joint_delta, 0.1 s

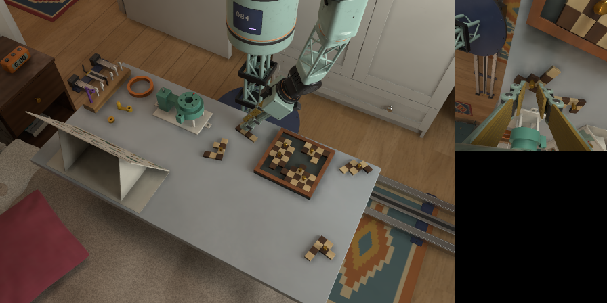R joints -42 69 131 85 -28 40, 441 164 43, 12 -52 -84, 97 22 0, 27. Torso joints 346. Camera 1377 594 1350, -49 -28 -83, -47 88 -1

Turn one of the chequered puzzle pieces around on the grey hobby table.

R500501500492501507500
